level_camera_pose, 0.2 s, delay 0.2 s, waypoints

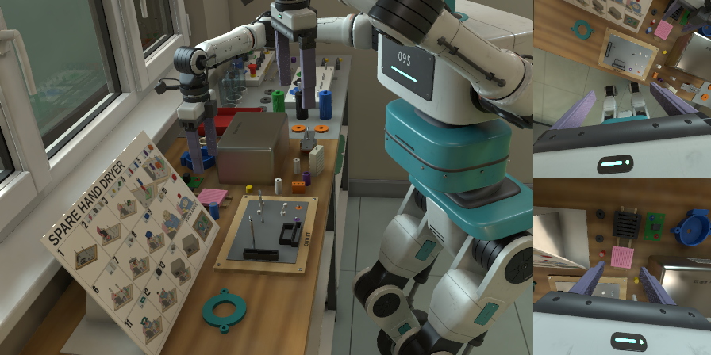R -203 635 1222, 0 100 0, 29 0 96, 83. L 30 400 1045, 0 100 0, -30 0 95, 128. Base. Camera 764, -4 50 87, 100 8 0
R449659555500600500529500596083 L507600511500600500470500595128 B500500500

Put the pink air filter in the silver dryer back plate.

R449673555501600499529501596083 L508600511
